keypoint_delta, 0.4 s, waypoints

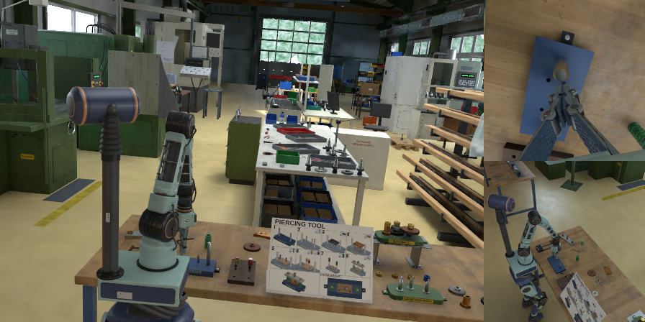R -193 828 1730, 1 100 2, -43 -1 90, 0. Base. Camera 906, 2 23 97, 100 -8 0

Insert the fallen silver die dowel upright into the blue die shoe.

R500490499517501463483501533 B500500500
